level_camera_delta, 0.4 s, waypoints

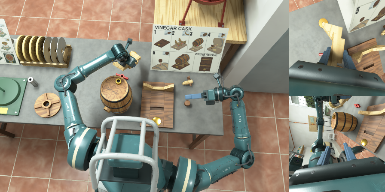R 207 1059 399, -93 35 4, 34 87 36, 43. L -78 1214 662, 22 95 22, 79 -4 -61, 39. Base. Camera 1377, 0 93 36, 100 0 0

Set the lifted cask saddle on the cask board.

R500500500 L544474456506550488490 B500500500
